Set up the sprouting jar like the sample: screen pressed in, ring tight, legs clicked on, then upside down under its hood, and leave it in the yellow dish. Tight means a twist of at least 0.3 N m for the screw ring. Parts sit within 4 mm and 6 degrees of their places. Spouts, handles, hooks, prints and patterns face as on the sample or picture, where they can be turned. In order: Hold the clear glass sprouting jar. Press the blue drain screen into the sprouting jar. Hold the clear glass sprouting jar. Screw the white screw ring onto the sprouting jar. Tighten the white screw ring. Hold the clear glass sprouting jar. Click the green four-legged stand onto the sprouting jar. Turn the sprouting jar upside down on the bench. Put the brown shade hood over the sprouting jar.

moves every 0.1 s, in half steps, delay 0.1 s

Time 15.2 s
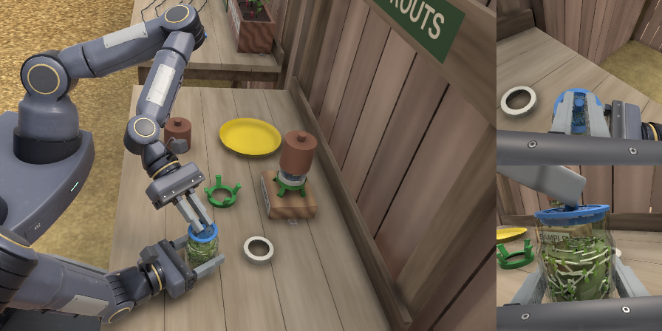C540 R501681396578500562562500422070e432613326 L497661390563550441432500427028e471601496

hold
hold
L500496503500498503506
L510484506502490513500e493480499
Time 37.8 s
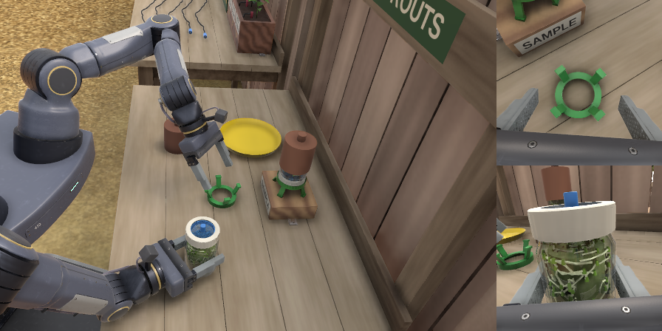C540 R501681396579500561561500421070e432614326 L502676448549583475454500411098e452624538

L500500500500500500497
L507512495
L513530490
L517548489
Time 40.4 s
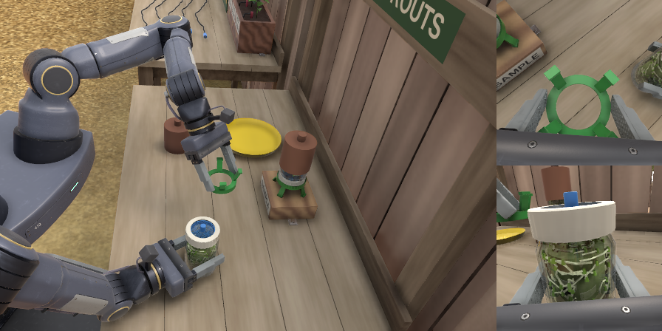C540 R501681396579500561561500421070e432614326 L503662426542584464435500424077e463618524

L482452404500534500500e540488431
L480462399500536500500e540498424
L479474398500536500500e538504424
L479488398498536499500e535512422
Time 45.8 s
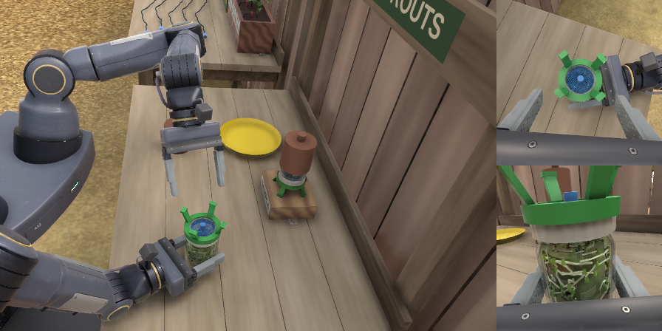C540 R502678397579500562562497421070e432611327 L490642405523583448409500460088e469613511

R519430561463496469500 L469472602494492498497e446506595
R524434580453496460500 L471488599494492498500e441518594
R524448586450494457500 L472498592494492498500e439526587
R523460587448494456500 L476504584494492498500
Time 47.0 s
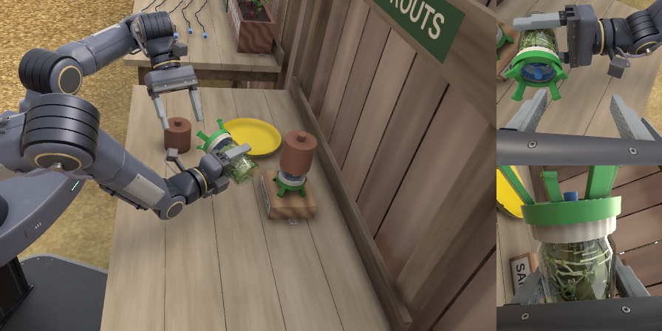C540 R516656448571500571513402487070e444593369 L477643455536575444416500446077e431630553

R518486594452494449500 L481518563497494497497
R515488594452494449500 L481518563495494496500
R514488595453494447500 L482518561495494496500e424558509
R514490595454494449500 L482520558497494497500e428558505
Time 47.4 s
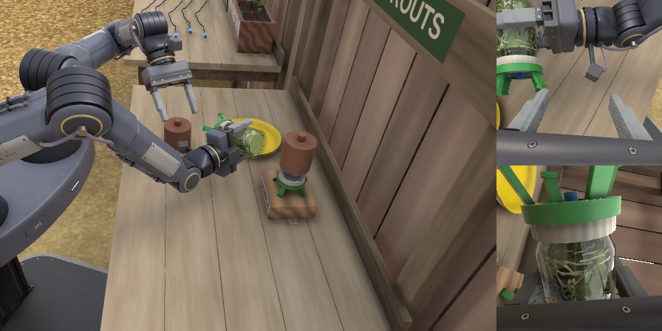C540 R521654471567500575471408526070e443594394 L474648470541572444419500442074e410643559

R515494594456494450500 L484520560497494497497
R514494595456494447500 L484520560497494497500
R512496594457494445500 L484522560497494497500
R511498598457494445500 L484524560497494497500
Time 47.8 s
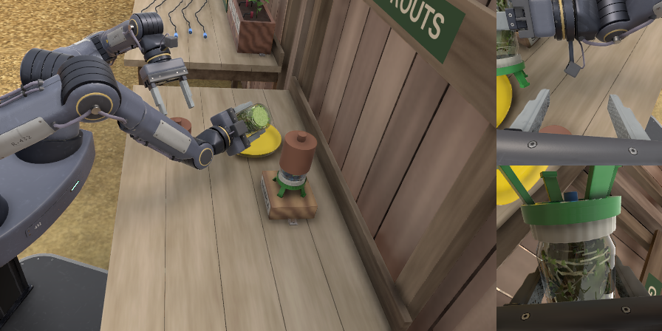C540 R524653492563500578439438549070e440600413 L471652483545570444422500438071e394654558

R512500594459496447500 L482524558497492497497
R514502595459496447500 L482526558497492497500e437548476
R509506591462496449500 L485526555497494497500
R508512575470496459500 L487524547497496497500
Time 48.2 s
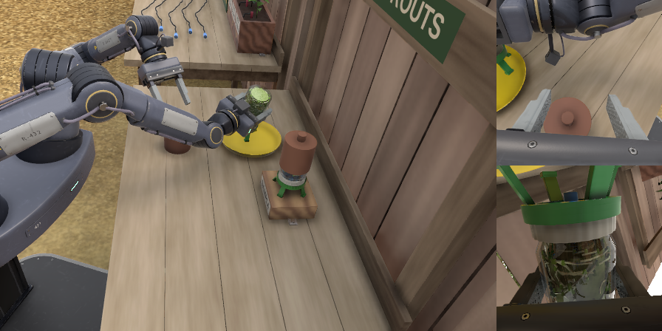C540 R527654513560500580421482559070e436614428 L468658496549567444425500434068e380663554

R504514548480498470500 L489520532
R503508521489498483500 L494512516498498499500
R500502506 L498506506
R500498497498500499500
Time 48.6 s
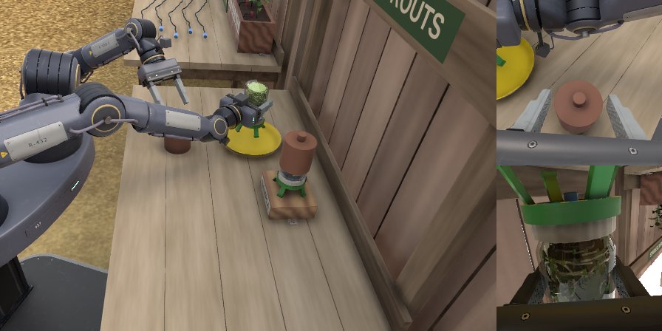C540 R528657520558500581419500558070e435623431 L467661501550566444426500433068e376666551

hold
L496498499
hold
hold
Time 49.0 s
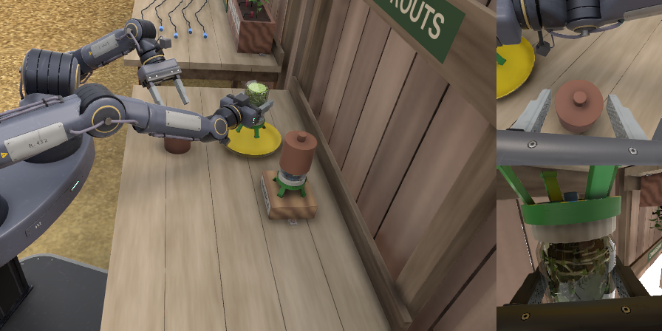C540 R528657520558500581419500558070e435624431 L467661501550566444426500433068e375667551

L498498499
L500498497
R497494495 L498498496
hold
hold
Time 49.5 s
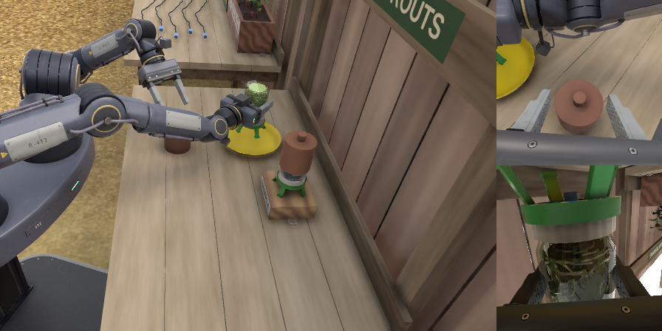C540 R528657520558500581419500558070e435623431 L467661501550566444426500433068e375667551

hold
R497514500
R499528502497500500500
R498540499
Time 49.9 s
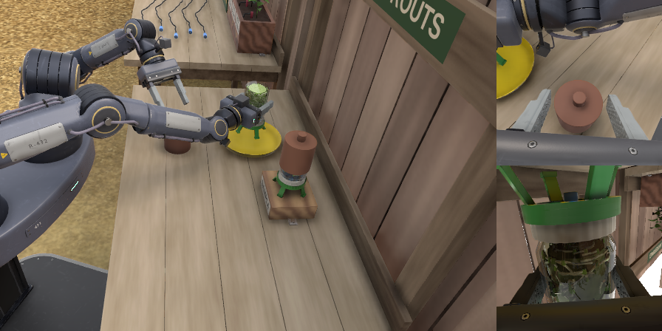C540 R528660520558501581419500558070e436626431 L467661501550566444426500433068e375667551

R498536499
R497530497
R497518497500500500516
R497506497
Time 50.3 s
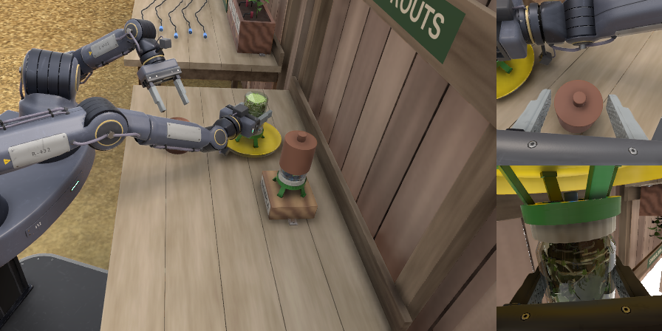C540 R528667520558501581419500558070e436632431 L467661501550566444426500433068e375667551

hold
hold
hold
hold
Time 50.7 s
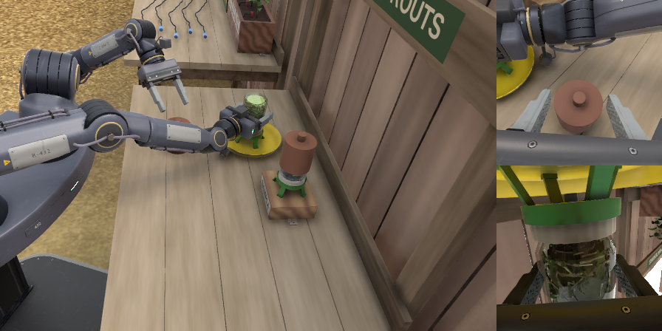C540 R528667520558502581419500558086e436633431 L467661501550566444426500433068e375667551

hold
hold
R486492483500500500504 L502506491500500500490
R474484465500500500512 L506516487500500500480
R460472445 L509520484
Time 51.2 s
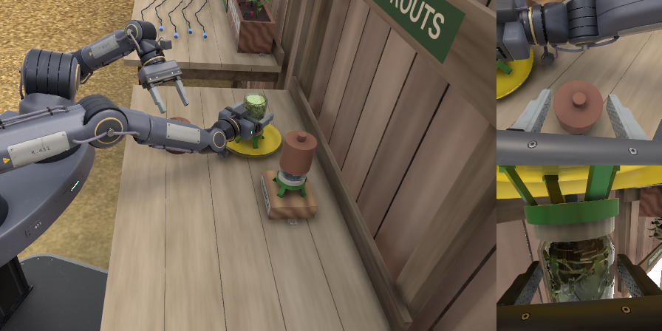C540 R526666517558502581419500558098e436625430 L468663499550566444426500433068e376668551

R449468431500500500508 L510522485501500498479
R443464425e482394485 L507522488
R446466428500500500504 L505522491500500500489
R457472440 L504522493e503520490
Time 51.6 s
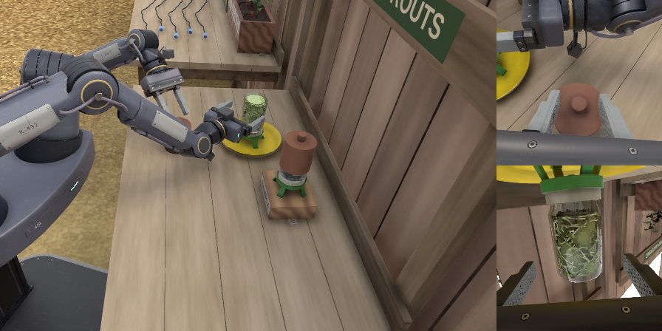C540 R515660502559502581419500559110e433603427 L470668497550566444426500433044e377671549

R468480457 L504522493
R482490477 L501514493
R492494491
hold
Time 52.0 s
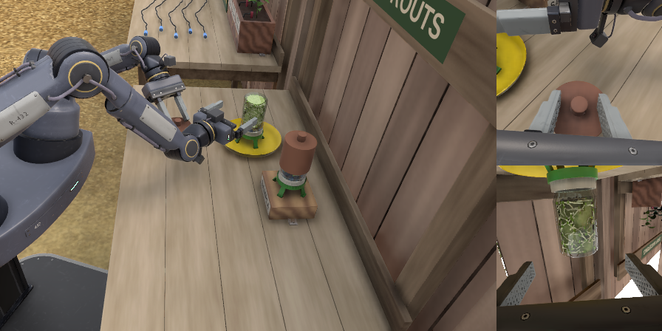C540 R511657497559502581419500559110e431597425 L470672496550566444426500433044e377673548

L497498500500500500460
R498498499 L498498499500500500460
L498498499500500500460
hold
L497498500501500498460
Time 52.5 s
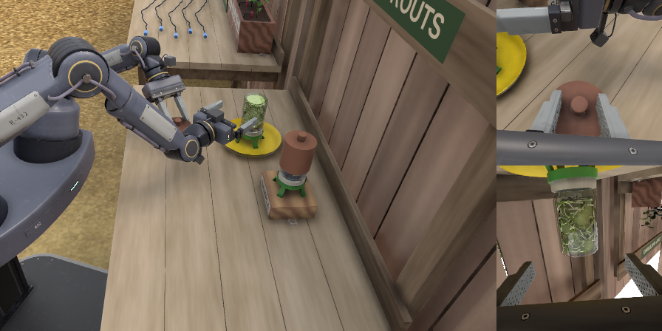C540 R511657497559502581419500559110e431597425 L470672496550566444426500433035e377673548

L497498500501500498473
hold
hold
L498494499
L498476499
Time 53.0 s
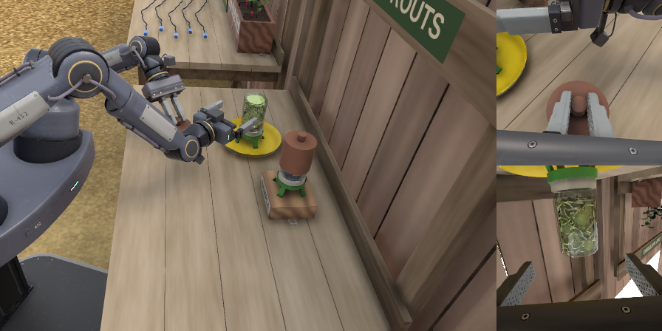C540 R511657497559502581419500559110e431597425 L470671496550566444426500433020e377673548

L498450499500498500500
L502422504500496500500e528448532
L506402508500496500500e537436537
L513392516500492500500e540424536
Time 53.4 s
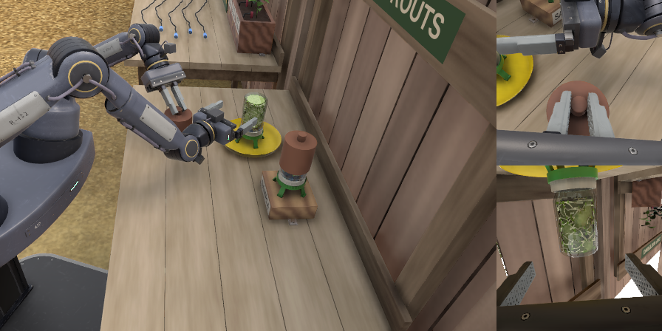C540 R511657497559502581419500559110e431597425 L471660497551566445427500432020e380667552

L522394521500488500500
L534400528498484499500
L545404533498478499500
L559416539498472499500
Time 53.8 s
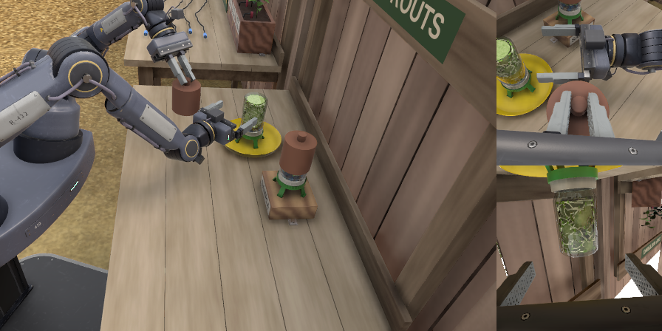C540 R511657497559502581419500559110e431597425 L477638502556566450434500425020e388649559

L571428539501468498500
L585446535501466498500e549434504
L596462532501462498500e555442500
L604478525501460498500
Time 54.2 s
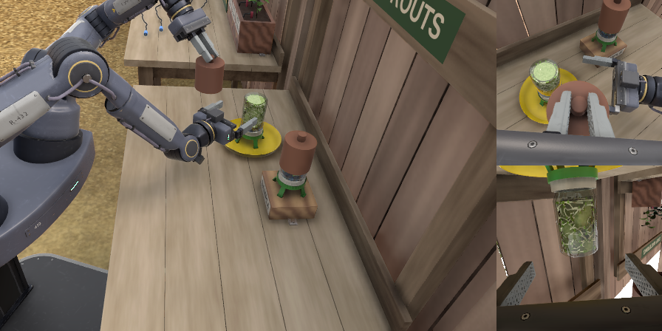C540 R511657497559502581419500559110e431597425 L496624511567566467456500410020e400630561

L608490518501460498500
L607506509501464498500
L597516503500468497500
L574522499498476499500e558486484
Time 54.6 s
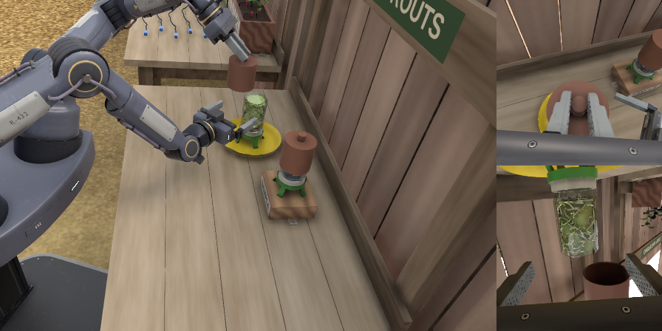C540 R511657497559502581419500559110e431597425 L519625513574566485480500402020e414619558

L547520497500484500500e540500489
L523516498500490500500
L508508496
L500502497
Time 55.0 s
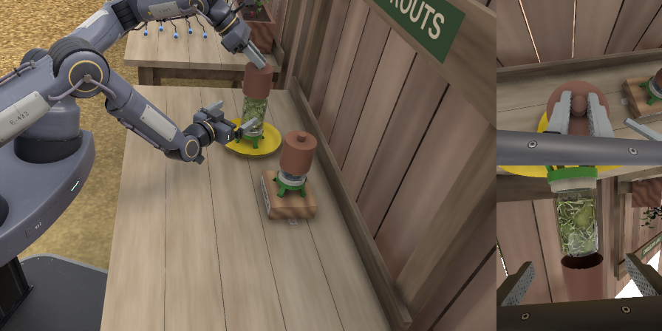C540 R511657497559502581419500559110e431597425 L526628513574566491489499401020e420618556

L498500499
hold
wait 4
R498500499 L496496499
hold
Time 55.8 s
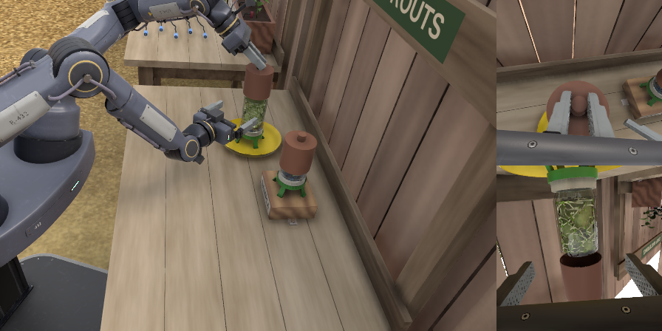C540 R511657497559502581419500559110e431597425 L526628513574566491488499401020e420619556

hold
L497498497
hold
L497504497
L497518497
L498526499
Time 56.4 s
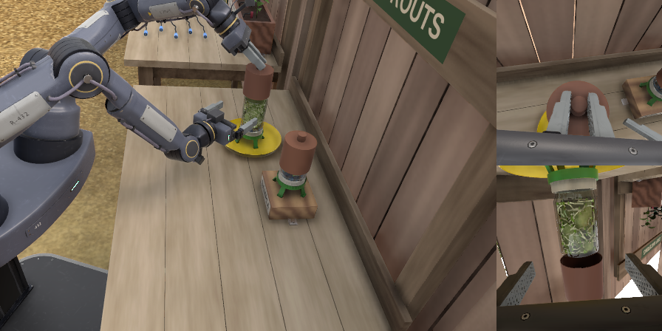C540 R511657497559502581419500559110e431597425 L526629513574566491488500401020e420619556

L498526499
L498528499
L497542497
L497552497
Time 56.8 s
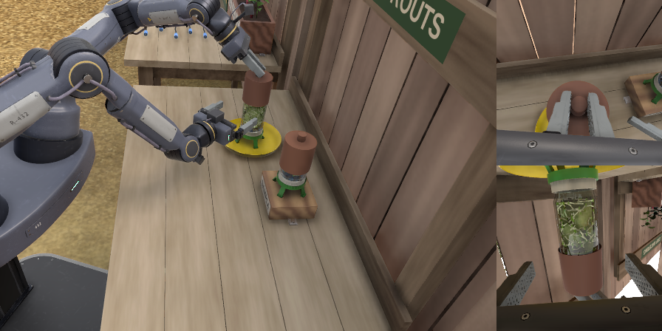C540 R511657497559502581419500559110e431597425 L526636513574566491488500401020e419623557

L496558499e493538505
L496556499e495536503
L498546499e499532502
L498528499
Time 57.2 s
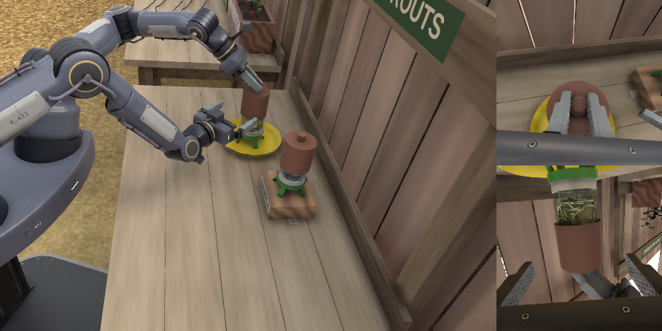C540 R511658497559502581419500559110e431597425 L526648513574566491488500401020e418630558

L497512497
hold
hold
hold
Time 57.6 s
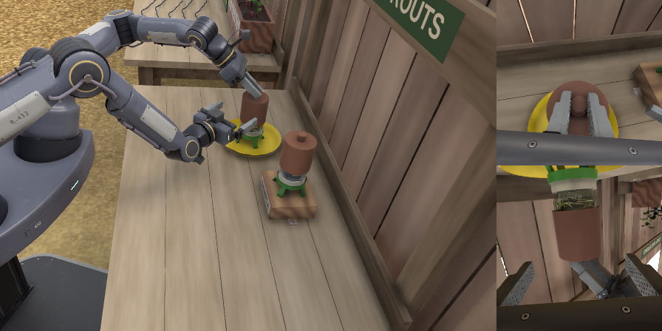C540 R511658497559502581419500559110e432597425 L526651513575566491488500401020e417631558

L498498499500500500510
L498496499500500500514
hold
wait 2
L496494499500500500512
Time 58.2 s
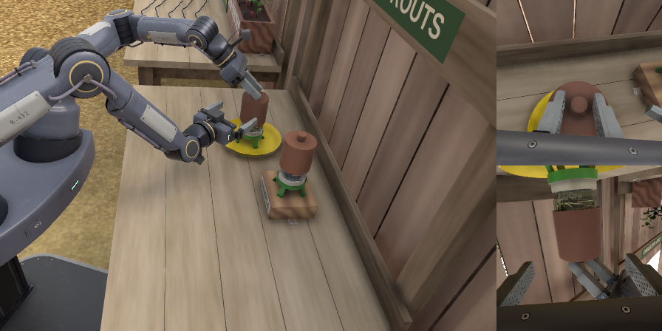C540 R511658497559502581419500559110e432597425 L526651513575566491488500401034e417631558

L490482499
L482466500500500500512
L467446501
L455432504501500498509e471466504
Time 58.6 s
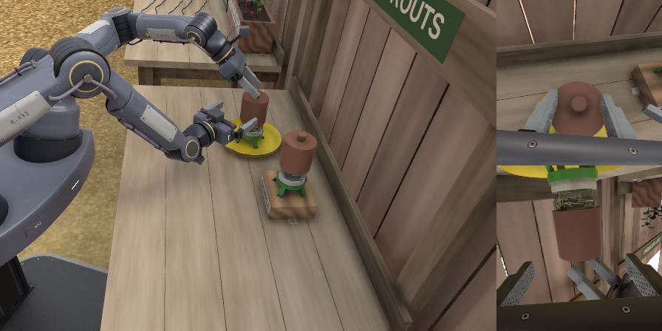C540 R511657497559502581419500559110e432597425 L524647513574566491488499401058e416629558

L448426503e465466504
L448432503500500500503e466470503
L456444502e473474501
L469464503e482486500
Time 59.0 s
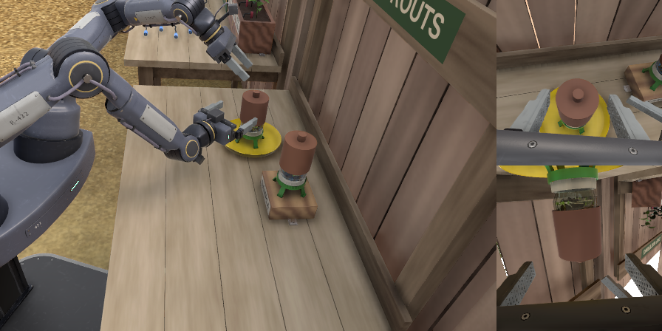C540 R511657497559502581419500559110e431597425 L513632514575566491488500401070e408621559

L484480500
L493492499
hold
hold
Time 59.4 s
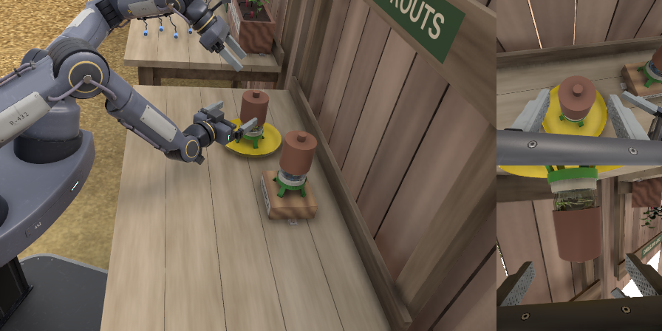C540 R512657497559502581419500559110e431597425 L511629515575566491488500401070e406620559

hold
hold
hold
hold
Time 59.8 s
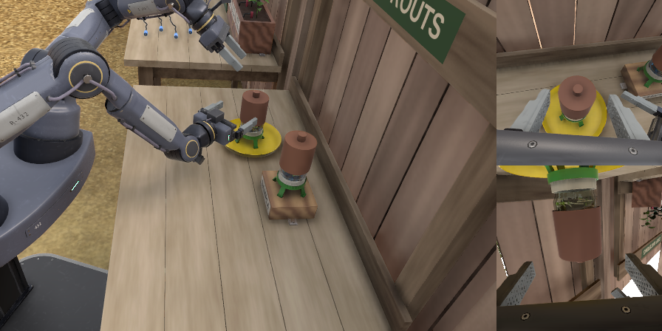C540 R511657497559502581419500559110e431597425 L511629515575566491488500401070e406620559

hold
hold
hold
hold
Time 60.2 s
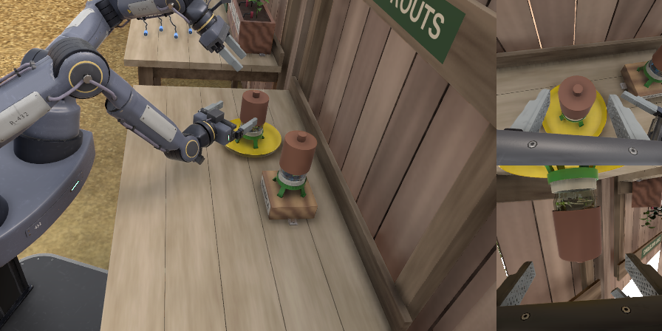C540 R511657497559502581419500559110e431597425 L511629515575566491488500401070e406620559

done
